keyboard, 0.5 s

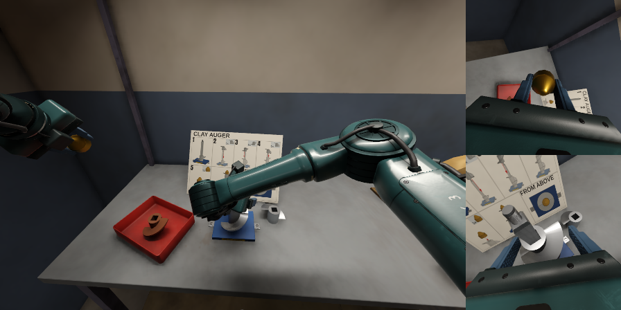R 18 367 370, 35 64 68, 89 0 -45, 96. L -401 175 363, -22 66 71, 57 -51 64, 40. Base. Camera 1410, 0 50 87, 100 0 0

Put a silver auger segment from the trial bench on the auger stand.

R> a13 r36 s24 L> x11
